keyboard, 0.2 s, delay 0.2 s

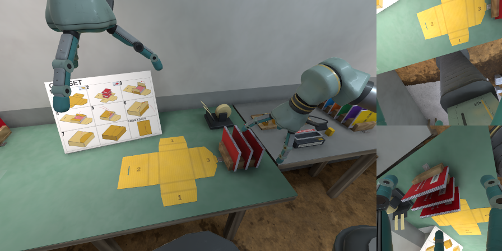R 266 384 418, -18 96 24, -75 3 -66, 142, tips 0 -82 147, 71 41 147, -71 41 147. L -163 139 309, 0 100 0, 92 0 40, 142, tips 0 109 127, 94 -55 130, -94 -54 130. Base. Camera 552, 0 62 78, 100 0 0

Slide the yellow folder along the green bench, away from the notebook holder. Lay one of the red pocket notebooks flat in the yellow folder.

R> a18 r6 w6 i3 q5 l2
